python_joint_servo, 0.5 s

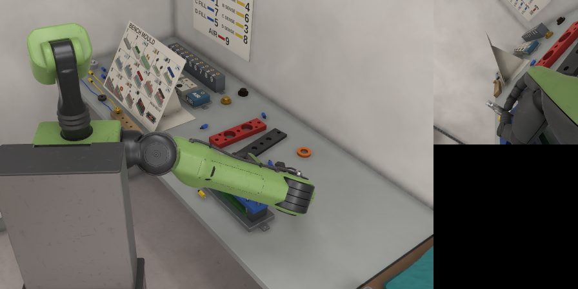R joints -34 71 83 64 139, 360 -358 91, 1 99 -10, 100 -1 0, 0, tips 18 37 106, 19 56 107, 6 45 64, -10 43 57. Torso joints 632. Base. Camera -846 -233 1085, 80 -6 -60, -6 -100 2
arm.servo_j([-0.585, 1.242, 1.445, 1.110, 2.419])
arm.gripper.move(0.000)
arm.move_thumb(0.018, 0.037, 0.106)
arm.move_index(0.019, 0.056, 0.107)
arm.move_middle(0.006, 0.045, 0.064)
arm.move_ring(-0.010, 0.043, 0.057)
torso.move(0.632)
base.move(0.000, 0.000, 0.000)

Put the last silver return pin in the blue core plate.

arm.servo_j([-0.587, 1.215, 1.443, 1.086, 2.405])
arm.move_thumb(0.018, 0.040, 0.106)
arm.move_index(0.020, 0.052, 0.105)
arm.move_ring(-0.010, 0.042, 0.057)
